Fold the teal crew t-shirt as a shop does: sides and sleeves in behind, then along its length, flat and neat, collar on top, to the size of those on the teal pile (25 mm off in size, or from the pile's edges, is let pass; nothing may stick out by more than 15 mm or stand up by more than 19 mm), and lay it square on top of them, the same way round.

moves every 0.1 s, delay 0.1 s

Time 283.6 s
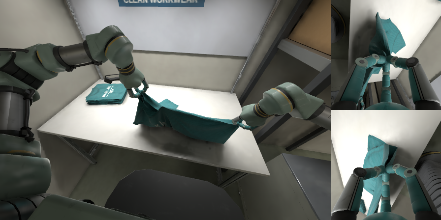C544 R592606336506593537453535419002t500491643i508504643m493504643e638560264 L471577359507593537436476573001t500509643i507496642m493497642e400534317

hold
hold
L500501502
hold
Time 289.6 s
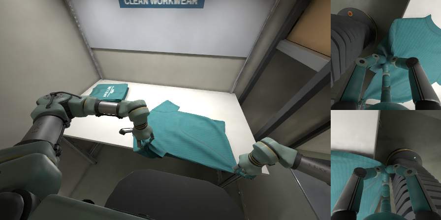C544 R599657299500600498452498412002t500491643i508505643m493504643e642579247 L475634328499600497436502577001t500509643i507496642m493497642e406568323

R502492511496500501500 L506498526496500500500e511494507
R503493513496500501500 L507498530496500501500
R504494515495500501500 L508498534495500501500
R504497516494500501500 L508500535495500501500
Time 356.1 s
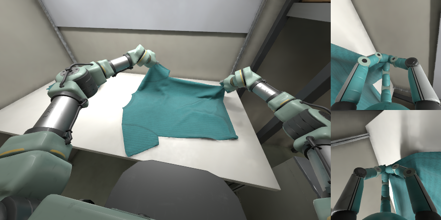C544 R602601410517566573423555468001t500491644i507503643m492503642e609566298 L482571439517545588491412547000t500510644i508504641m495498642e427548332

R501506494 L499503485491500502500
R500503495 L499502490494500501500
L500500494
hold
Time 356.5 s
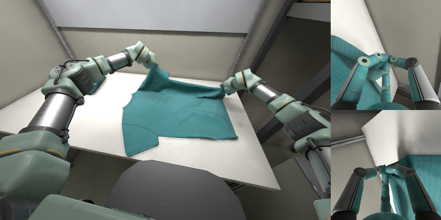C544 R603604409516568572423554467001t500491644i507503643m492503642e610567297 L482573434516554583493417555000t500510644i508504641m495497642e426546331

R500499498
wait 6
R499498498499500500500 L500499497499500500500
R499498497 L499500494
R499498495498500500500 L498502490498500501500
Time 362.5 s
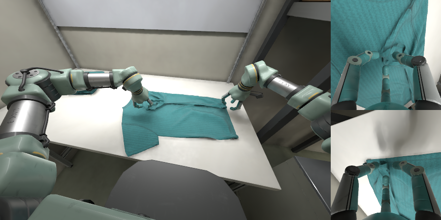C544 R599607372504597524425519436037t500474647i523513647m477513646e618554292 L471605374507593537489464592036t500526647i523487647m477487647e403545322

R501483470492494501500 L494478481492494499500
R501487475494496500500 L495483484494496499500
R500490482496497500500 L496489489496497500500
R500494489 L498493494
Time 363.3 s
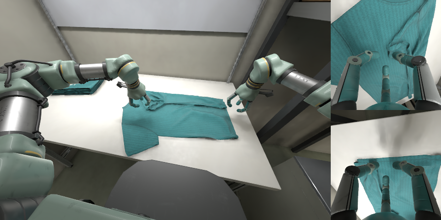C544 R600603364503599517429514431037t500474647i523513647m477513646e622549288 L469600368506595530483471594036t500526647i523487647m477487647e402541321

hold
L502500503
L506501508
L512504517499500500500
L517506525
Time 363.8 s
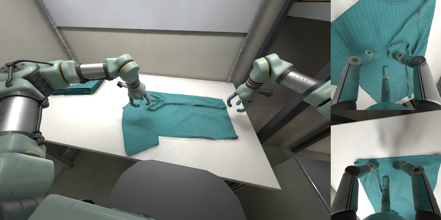C544 R600602364503599517429514431037t500474647i523513647m477513646e622549288 L470600370506595530483471594036t500526647i523487647m477487647e404541322

L521508532498500500500
L524509536498500500500
L525510539497500499500
L526510539
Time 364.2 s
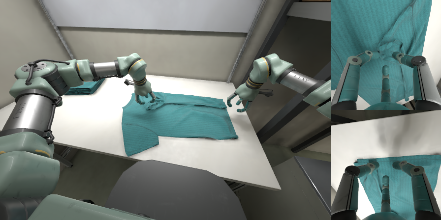C544 R600603364503599517429514431037t500474647i523513647m477513646e622549288 L477603381506596527483474595036t500526647i523487647m477487647e416544328

L524509537498500499500
L522508533
L517506526499500500500
L512504517
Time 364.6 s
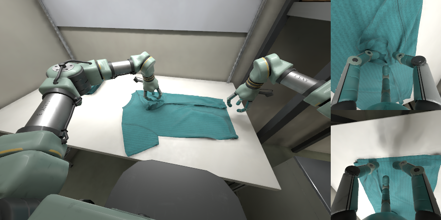C544 R599603364503599517429514431037t500474647i523513647m477513646e622549288 L486607394507597524483477596036t500526647i523487647m477487647e429546332

L506502508
hold
hold
hold
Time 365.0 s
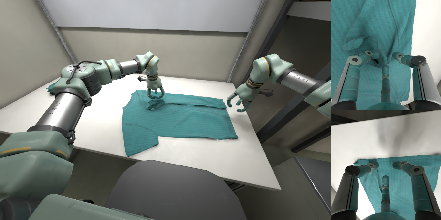C544 R599603364503599517429514431037t500474647i523513647m477513646e622549288 L487608397506597524483477596036t500526647i523487647m477487647e433547333

L499500499500501500500
L498502498499503501500i499500500m500501500
L497506498498506502500
L497510497498509503500
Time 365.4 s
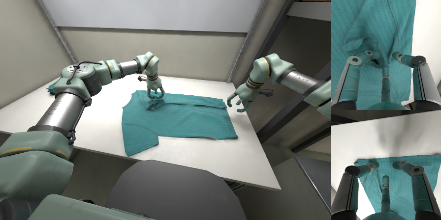C544 R599603364503599517429514431037t500474647i523513647m477513646e622549288 L487610396506597522487478597036t500526647i522487647m477487647e433547333

L497514496498511503500
L497516496498512504500t500499500m501500500
L498517497498512504500
L498517498498512504500
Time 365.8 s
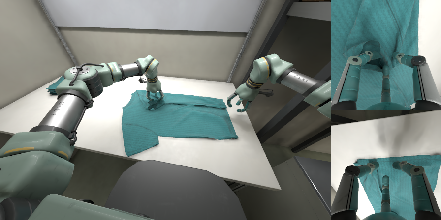C544 R599603364503599517429514431037t500474647i523513647m477513646e622549288 L486615396505598519501481598035t500525647i522487647m478487647e434549334

L499514498498509503500
L499509498498506502500
L500504498499503501500
hold
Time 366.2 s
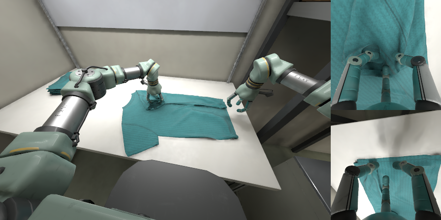C544 R599603364503599517429514431037t500474647i523513647m477513646e622549288 L486619395503599517509483598034t500525647i522487647m478488647e436551334

L499500499
L499499499t500499500i499501500m501501500
Lt500493497i491505496m509505496
Lt500486495i483510492m517509492
Lt500484493i480511489m520511489
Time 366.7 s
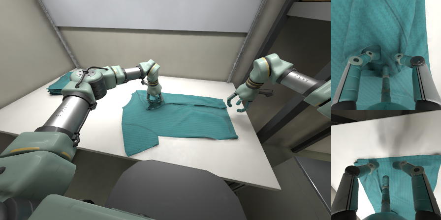C544 R599603364503599517429514431037t500474647i523513647m477513646e622549288 L486619395503598517509483598019t500518644i515492644m486492644e436551334

Lt500502502i502499503m497499503
Lt500500501i499501501m501501501
L499499499t500490495i487507493m513507493
Lt500476485i472516477m528516477
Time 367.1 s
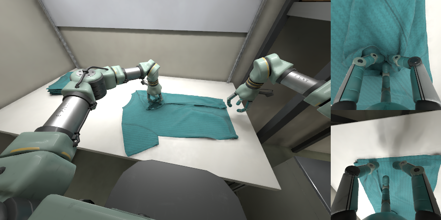C544 R599603364503599517429514431037t500474647i523513647m477513646e622549288 L486619395503598517509483598004t500512643i508496642m492496642e436551334

L499500499t500478486i474514478m526514478
Lt500478486i475514478m525515478
Lt500478486m525515478
Li475515478
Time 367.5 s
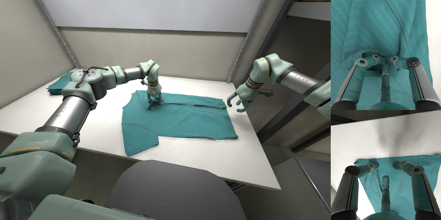C544 R599603364503599517429514431037t500474647i523513647m477513646e622549288 L486619396503598517509483598000t500510643i505496642m494495642e436552334

hold
Lt500478486
hold
Lm526516477
hold
hold
Lt500477485i475516477
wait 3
L500496498m526516476
L501493497
L504489495500501500500
L507486493
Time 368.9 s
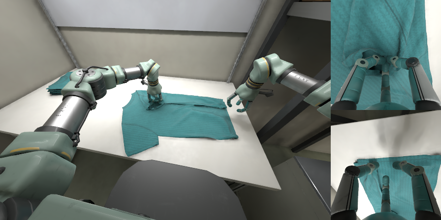C544 R599603364503599517429514431037t500474647i523513647m477513646e622549288 L486618395503598517509483598000t500510643i505496642m494495642e436551334

L510485491
L513486489
L512491490
L510494492
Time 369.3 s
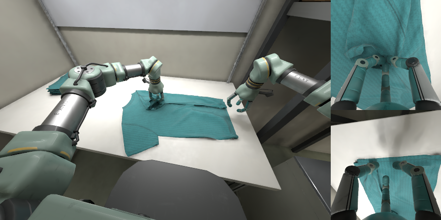C544 R599603364503599517429514431037t500474647i523513647m477513646e622549288 L491614392503598517510483598000t500510643i505496642m494495642e437548334

L506497495
hold
hold
hold
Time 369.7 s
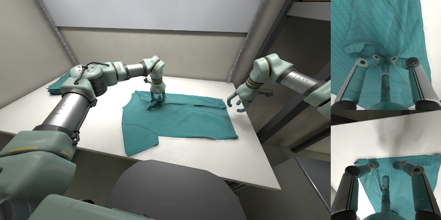C544 R599603364503599517429514431037t500474647i523513647m477513646e622549288 L492613391504599517510483598000t500510643i505496642m494495642e437548334

hold
L501498497
L503499495
L507499491499500501500
L511500488498500501500
L514502485497500501500
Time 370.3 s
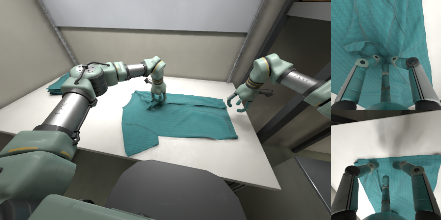C544 R599603364503599517429514431037t500474647i523513647m477513646e622549288 L495614389503599516510484598000t500510643i505496642m494495642e439547334

L515503484497500501500
L514505484496500501500
L513506485
L511507486496500500500
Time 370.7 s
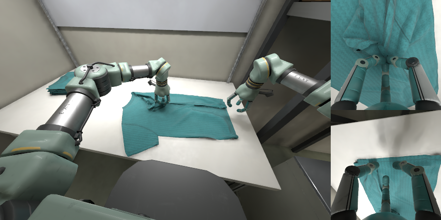C544 R599603364503599517429514431037t500474647i523513647m477513646e622549288 L499615385502599512510488599000t500510643i505496642m494495642e442548335

L510508488497500500500
L507506491
L504505494499500501500
hold
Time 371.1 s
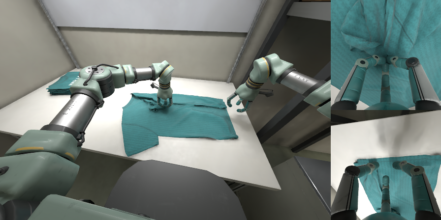C544 R599603364503599517429514431037t500474647i523513647m477513646e622549288 L502618381501600509510491599000t500510643i505495642m494495642e444549335

L500500497499500500500
hold
hold
L499499499
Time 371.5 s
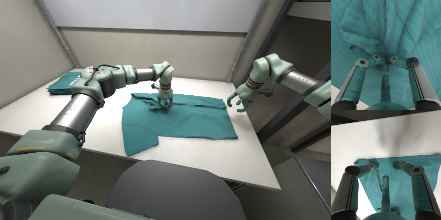C544 R599603364503599517429514431037t500474647i523513647m477513646e622549288 L502618381501600508510491599000t500510643i505495642m494495642e444550335

hold
hold
hold
L499499500
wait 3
Lt500478485i475516477m526516477
Lt500485491i483511486m518512486
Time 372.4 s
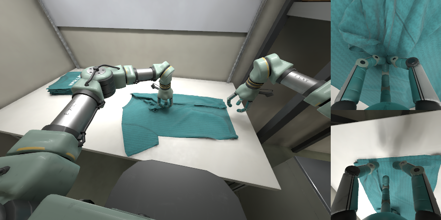C544 R599603364503599517429514431037t500474647i523513647m477513646e622549288 L502618381501600508510491599001t500511643i505495642m494496642e444550335

Lt500500499i500502499m501502498
Lt500512503i513494504m487494504
Lt500513504i516493505m485492505
Lt500513504i516492505m485492505
Lt500505501i508496502m493496502
Lt500501500i502499501m498499500
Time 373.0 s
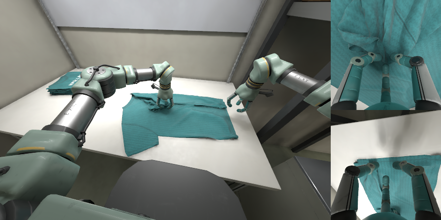C544 R599603364503599517429514431037t500474647i523513647m477513646e622549288 L502618381501600508510491599030t500524647i520489646m480488647e444550335

Rt500501500i498499500m501500500 Lt500501500i501499500m499499500
R499498500500499500500i499499500 L498496499500498500500t500501500
R499499501501498499500 L498492499500496500500
R498499504501496499500 L495486498500492500500
R498501507501495498500 L492481497499488500500
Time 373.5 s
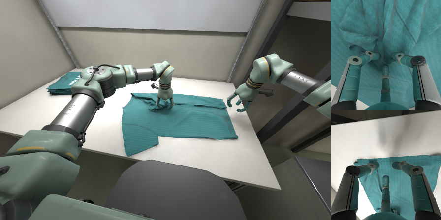C544 R599603365503598517430515430035t500475647i522512647m478513646e622549288 L502617381501600508506491599034t500525647i521488647m479487647e444549335

R498501510501493498500 L486477495498483500500
R498502513502491498500 L480476494498479499500
R498502514503490497500 L473478492498477499500
R498502515503489497500 L469481491497476499500
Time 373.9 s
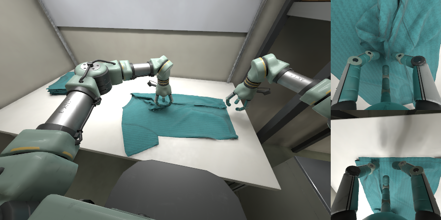C544 R599604369504598519437517424035t500475647i522512647m478513646e619550290 L496610380500600507485493599034t500525647i521488647m479487647e439544334

R497502515503490497500 L466486490497476499500
R498503515502490497500 L465490490497476499500
R498503515502490497500 L465495491497476500500
R498503514502490497500 L467497492497477500500
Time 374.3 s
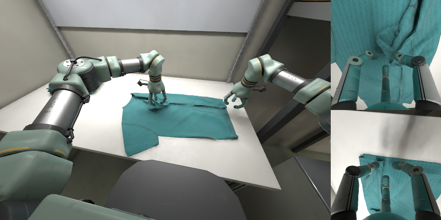C544 R599605374504597522446521418035t500475647i522512647m478513646e616550293 L487606377500600504461496592034t500525647i522488647m479487647e429543332

R499502512503491497500 L473499495497479500500
R499502510502492498500 L480500497498482500500
R499501507502494498500 L487500498499487500500
R499500505501496499500 L492500499499492500500
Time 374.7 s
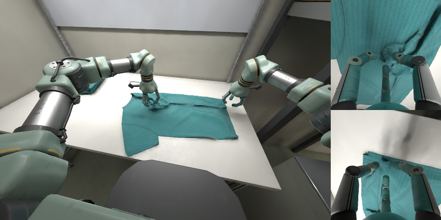C544 R598606379505597525456524414035t500475647i522512647m478513646e614551295 L478606376499600501439499579034t500525647i522488647m479487647e423543330

hold
hold
L500499498500499500500
L500499498
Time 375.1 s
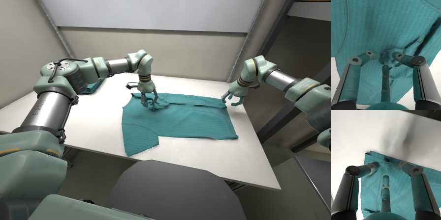C544 R598606380505597525458525413035t500475647i522512647m478513646e613551296 L477606376500600500437500577034t500525647i522488647m479487647e423544330

hold
hold
R499501500 L499501500
R498504501499500500500 L499504501
R497509503498500501500 L499510502
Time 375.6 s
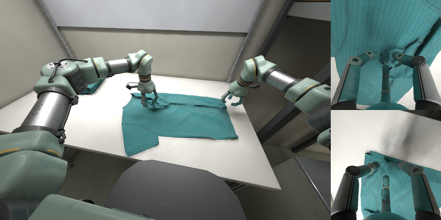C544 R598607380505597525458525413035t500475647i522512647m478513646e613552296 L477607376500600500436500577034t500525647i522488647m479487647e423544330

R496514504497500501500 L499515503
R496518504497501501500 L499518504
R495520504496500501500 L499520504
R495520503496500501500 L499521503
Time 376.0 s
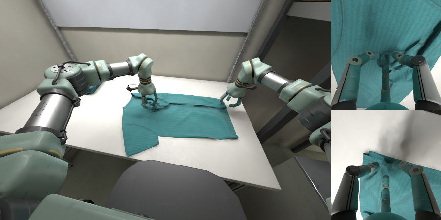C544 R597612381504597522457521412035t500475647i522512647m478513646e609554299 L476612377499600500436500577034t500525647i522488647m479487647e423547331

R496518502496500501500 L499520501500501499500
R497514500 L499516500
R498510499 L499511499
L500505499
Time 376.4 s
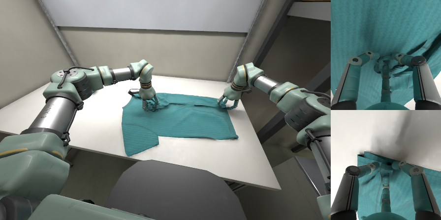C544 R596618382503598518457517411035t500475647i522512647m478513646e605557301 L476619378500600500437500578034t500525647i522488647m479487647e424551331

R500501499500500500500
hold
Rt500503500i497499500m503498500 Lt500497500i498501500m502502500
Rt500506498i492496497m506496498 Lt500492497i491505496m509506496
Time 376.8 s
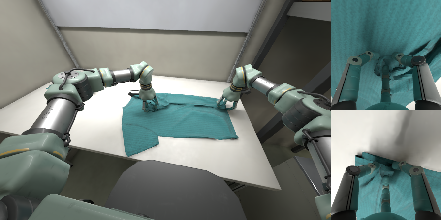C544 R596619382503598518457517411034t500475647i522512647m478513646e604557302 L476620378500600500437500578034t500525647i521488647m479487647e424552331

Rt500503500i498499500m502498500 Lt500485494i481511491m519511491
Rt500506498i492495497m507496497 Lt500482491i478513487m522513487
Rt500510496i487492494m512493494 Lt500486493i482510489m518510489
Rt500519491i477486485m523487486 Lt500489495i487507492m513507492
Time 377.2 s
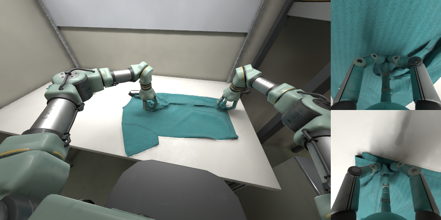C544 R596619382503598517457517411021t500481645i515509645m484509645e604557302 L476620378500600500437500578000t500509640i506498639m495498639e424552331

Rt500523486i472484478m528484479 Lt500494498i492504496m509504496
R500499498t500521487i475486479m525486480 Lt500509506i509494507m492494507
Rt500519488i475487480m524487481 Lt500504503i502498503m499498503
Ri476488481m524488482 Lt500492497i489505495m511505495
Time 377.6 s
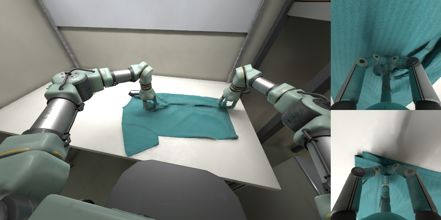C544 R596619382503598517457517411002t500490642i507503641m492504641e604557302 L476620378500600500437500578004t500512644i508496642m493496642e424552331

Rt500518489i477488482 Lt500501501i504497502m497498502
Rm523488483 Lt500500501i502499502m499499501
Rt500519488i476487480m524487481 Lt500504503i505497504m495496504
Rt500520487i474486479m526486479 Lt500499500i498501500m502501500
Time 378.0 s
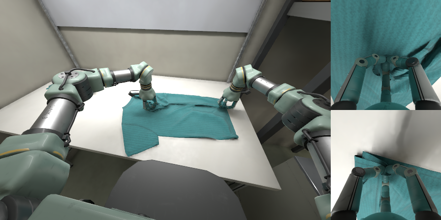C544 R596619382503598517457517411002t500490642i507503641m492504641e605558302 L476620378500600500437500578006t500512645i510495644m492495644e424552331

Rt500521487 Lt500491495i488507493m512507493
R499499498i474486478 L500500499t500484491i480511487m520512486
Rt500521486i473486477 Lt500485491i481510486m519511485
Rt500522486m527486478 Lt500479486i473514476m527515475
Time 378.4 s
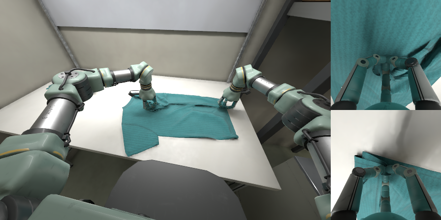C544 R596619382503598517457517411002t500490643i507503642m492504642e605558302 L476620378500600500437500578000t500508643i506498643m495498643e424552331

R500499498 Lt500504504i503497504m496497504
Lt500499500i497501499m504502498
Rt500522485 Lt500488493i483508489m517509488
Rm527485477 Lt500479486i473515478m527515477
Lt500482489i477512482m524513481
Lt500484490i479511484m522512483
Lt500485491i480510485m520511485
Lt500484490i479511484m522512483
R500498498 L500497499t500477484i471515474m529516473
R500497498 L500494499501500500500t500476483i470516472m530517471
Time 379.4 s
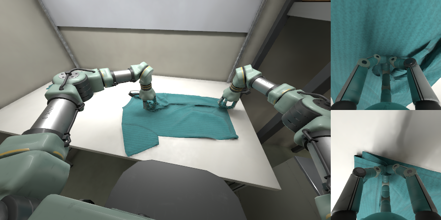C544 R596619382503598517457517411002t500490643i507503642m492504642e605558301 L476620378500600500437500578000t500507644i506498643m495498644e424552331

R500495499501500499500 L499489500502500500500m530517471
R500492499502500499500 L499484501504501500500
R501490500503500499500 L498478504505502499500t500504503i503497503m497498503
R501491499 L499480503505502499500t500501503i500499503m500499503
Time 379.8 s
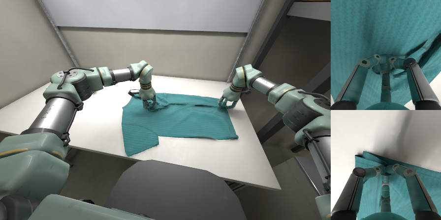C544 R596618382504598519457519412002t500490643i507503642m492504642e606557301 L476616379500600503438498578000t500508644i506498644m495498644e423550331

hold
R500497499501500500500 Lt500496501i497501501m503501501
L500498500t500495498i495502497m505503497
Lt500483490i479511485m521512485
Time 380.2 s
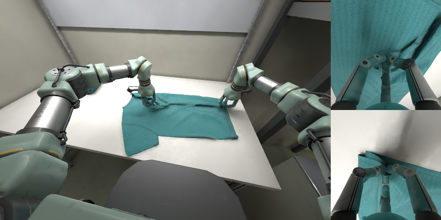C544 R596616383504598520457520412002t500490643i507503642m492504642e606556301 L476613380501600506438496579000t500509648i507496647m493496648e422548330

Lt500487493i484509490m516509490
Lt500495498i494503497m507504497
Lt500498499i497502498m503503498
Lt500508499i506497499m494497499
Lt500517500i515491500m484492500
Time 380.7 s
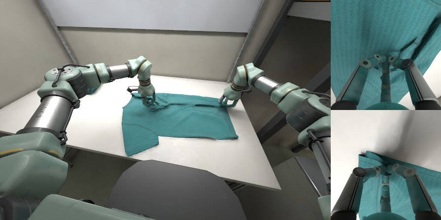C544 R596617383504598521457520412002t500490643i507503642m492504642e606556300 L476613380501600506438496579000t500509647i507497646m493496647e422548330

Lt500519499i518489500m482490499
Lt500514500i514491501m485491500
Lm493495500
Li502498500
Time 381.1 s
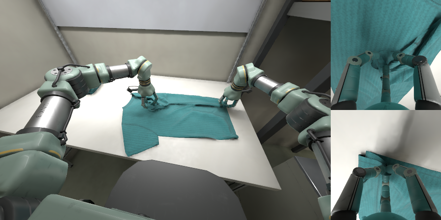C544 R596617383504598521457520412002t500490643i507503642m492504642e606556300 L476613380501600506438496579039t500528646i524486647m476487646e422548330

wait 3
L501499498498500501500t500498499i498502499m502502499
L503500497495500502500t500493498i491506497m509505497
L506503495490499504500t500498500i497502499m504502499
L508506495485499505500t500491497i488507495m512507495
